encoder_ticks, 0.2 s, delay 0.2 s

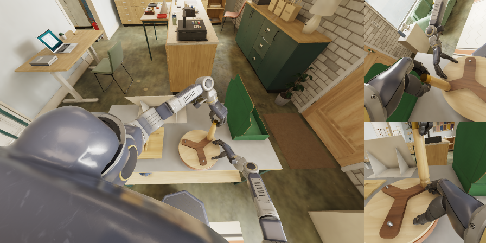R joints 34 18 -64 57 94 -37 -43, 479 32 80, -18 69 -70, 91 38 15, 89, tips 16 -6 125, 21 98 125, 4 99 125, -12 98 122, -28 99 105. L joints 25 53 -52 63 74 -87 -73, 554 92 255, 2 0 -100, 9 100 0, 17, tips 13 -31 124, 24 -66 126, 6 -60 124, -10 -43 56, -22 -42 51. Torso joints 775. Base. Head 32 54. Camera 121 39 827, 49 31 -82, 53 -85 -1
2436,2254,1317,2694,3114,1632,1561,89,16,-6,125,21,98,125,4,99,125,-12,98,122,-28,99,105,2327,2649,1458,2768,2894,1059,1221,17,13,-31,124,24,-66,126,6,-60,124,-10,-43,56,-22,-42,51,775,0,0,2048,2411,2661

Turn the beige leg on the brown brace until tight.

2433,2250,1320,2685,3119,1637,1544,86,6,-3,124,21,98,125,4,98,125,-15,97,122,-28,99,105,2205,2760,1450,2534,2968,892,863,2,18,-46,119,22,-53,122,6,-55,122,-11,-42,56,-21,-42,51,775,0,0,2048,2410,2661
